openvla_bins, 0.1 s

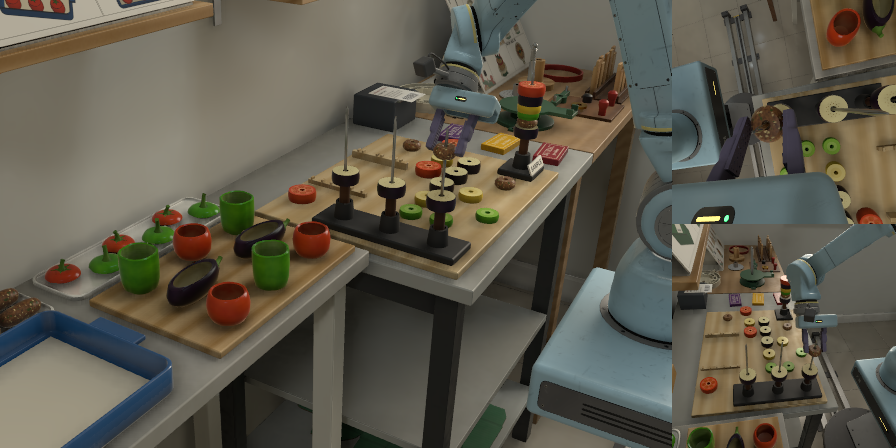R 155 -127 1246, -34 93 -12, -85 -25 46, 37. Camera 636, 2 -90 -45

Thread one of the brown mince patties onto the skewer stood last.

128 138 133 128 128 128 111
